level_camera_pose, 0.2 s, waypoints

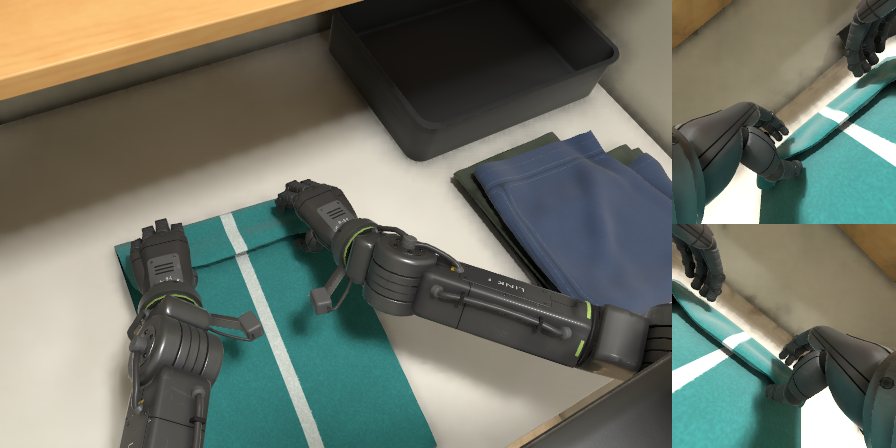R 33 705 441, -32 89 33, -46 -45 77, 39, tips 13 14 104, 18 65 105, 4 64 105, -11 64 102, -23 65 92. L -104 705 379, -6 89 46, 30 45 -84, 39, tips 13 -14 104, 17 -66 105, 4 -65 105, -11 -64 102, -23 -66 92. Base. Camera 737, 11 84 53, 99 -13 0
R508676360468589533454455577039t500500500i500500500m500500500r500500500l500500500 L474676345494589546530545416039t500500500i500500500m500500500r500500500l500500500 B500500500

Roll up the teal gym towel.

R509676359476595521449470581038t500501500i500499500m500499500r500501500l500500499 L474676343499595532530531410038i500502500m500500501r500499500
